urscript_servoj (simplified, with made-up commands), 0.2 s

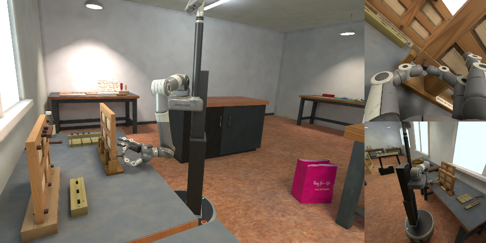R joints -77 88 6 101 94 -129 99, 335 504 89, 87 50 3, 36 -68 64, 7, tips 0 -17 158, 30 95 176, 0 13 160, -30 96 176. Torso joints 942. Base. Camera -64 1630 567, 6 -97 -22, -100 -7 5
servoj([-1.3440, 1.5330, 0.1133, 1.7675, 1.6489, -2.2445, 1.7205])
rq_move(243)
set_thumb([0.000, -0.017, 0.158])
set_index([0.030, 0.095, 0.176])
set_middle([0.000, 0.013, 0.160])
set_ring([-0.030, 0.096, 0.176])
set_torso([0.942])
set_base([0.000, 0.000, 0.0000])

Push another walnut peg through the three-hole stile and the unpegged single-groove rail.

servoj([-1.3354, 1.5299, 0.1114, 1.7658, 1.6321, -2.2349, 1.7107])
rq_move(255)
set_thumb([0.000, -0.011, 0.155])
set_index([0.030, 0.095, 0.177])
set_middle([0.000, 0.003, 0.155])
set_base([0.000, 0.000, 0.0004])
